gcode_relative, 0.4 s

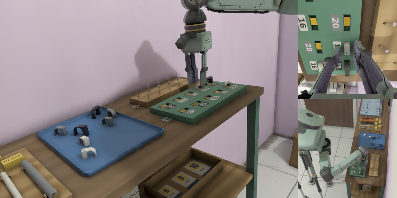R 603 -93 52, 0 0 -100, 100 0 0, 28. Base. Camera 150 525 268, 71 -62 -33, -68 -72 -13

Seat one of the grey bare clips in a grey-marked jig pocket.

G91 G1 X16.4 Y80.8 Z21.8 A0.0 B0.0 C-19.5 S27.7
